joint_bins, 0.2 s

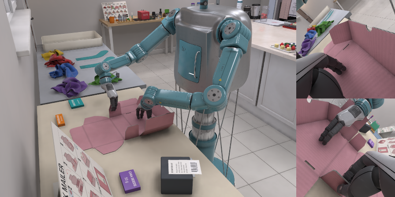R joints 50 20 -43 64 75 -73 -70, 524 -116 50, 4 0 -100, 1 100 0, 0, tips 15 40 124, 19 53 125, 4 53 124. L joints 41 25 -59 89 69 -60 -48, 411 39 16, 2 -2 -100, 0 100 -2, 95, tips 16 6 124, 21 -103 125, 4 -104 125. Torso joints 356. Base. Camera 890 1106 718, -38 -81 -44, -90 44 -3

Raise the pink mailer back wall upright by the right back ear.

128 129 128 130 128 128 129 0 128 129 127 128 127 127 128 127 128 128 128 128 128 128 128 128 244 128 128 128 128 128 128 128 128 128 128 128 128 128
